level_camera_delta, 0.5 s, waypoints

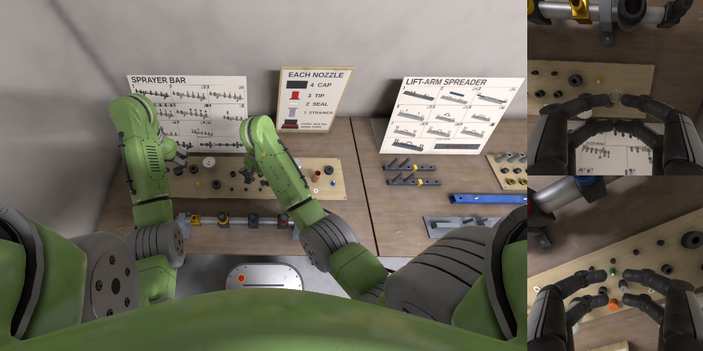R -13 706 348, 0 100 -1, -93 1 36, 18, tips 18 -17 131, 18 17 131, -18 17 130, -18 -16 130. L -298 643 359, 0 100 0, -100 0 0, 12, tips 18 14 131, 18 -14 131, -18 -8 128, -18 7 128. Base. Head 0 63. Camera 802, 0 89 45, 100 0 0

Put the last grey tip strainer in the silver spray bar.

R509538571501500500501t500499500i500500500m500500500r500500500 L500500499500500500488t500496498i500505498m500500500r500500500 B500500500
